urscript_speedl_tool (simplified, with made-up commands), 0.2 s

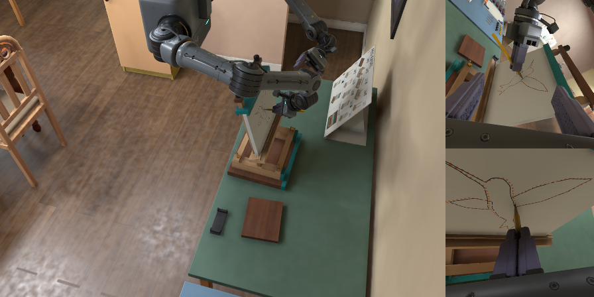R 199 1156 1217, -42 75 51, 18 -48 86, 6. L 329 1090 1366, -56 18 -81, -67 -66 33, 94. Base. Camera 1464, -2 75 66, 100 2 0

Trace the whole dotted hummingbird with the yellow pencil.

right: speedl(in_tool([0.048, 0.003, -0.041, 0.00, 0.00, 0.00]), a=5)
right: rq_move(254)
left: speedl(in_tool([0.000, 0.000, 0.000, 0.00, 0.00, 0.00]), a=5)
left: rq_move(0)
set_base([0.000, 0.000, 0.00])
